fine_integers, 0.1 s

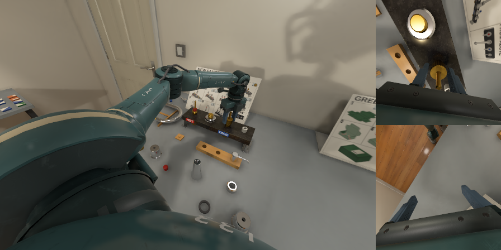R 418 -308 394, 0 1 -100, 42 91 1, 110. L 597 304 127, 0 1 -100, 95 -33 0, 45. Base. Head 47 40. Camera 87 62 534, 52 56 -64, 73 -68 0
41754,-30817,39361,-6744,-30677,-112,11000,59714,30354,12707,-25570,-18210,-91,4532,0,0,0,8232,6998

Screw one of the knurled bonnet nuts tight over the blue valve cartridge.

41760,-30808,39375,-6741,-30681,-108,11000,59704,30348,12720,-21829,-22544,-83,4532,-19,11,1,8205,6994
